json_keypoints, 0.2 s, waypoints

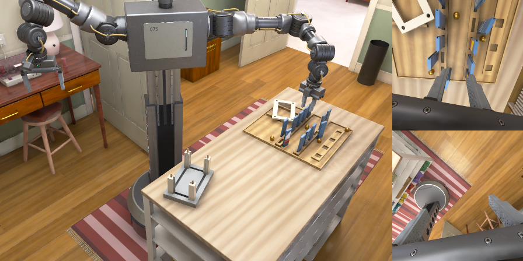R 350 -506 443, -1 0 -100, 0 -100 0, 110. L 331 646 216, 0 0 -100, 88 48 0, 36. Base. Camera 1603 -210 1141, -77 19 -61, 21 98 3
{"right": {"points": [350.8, -505.9, 563.1, 350.0, -440.8, 443.1, 350.0, -570.8, 443.0]}, "left": {"points": [331.1, 645.8, 335.8, 355.2, 658.9, 215.8, 306.4, 632.2, 215.9]}, "base": [0.0, 0.0, 0.000]}

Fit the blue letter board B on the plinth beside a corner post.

{"right": {"points": [343.3, -505.8, 565.4, 343.3, -440.7, 445.4, 343.3, -570.7, 445.3]}, "left": {"points": [325.0, 646.0, 337.6, 349.8, 659.1, 217.7, 301.0, 632.3, 217.5]}, "base": [-21.3, 0.0, -0.001]}
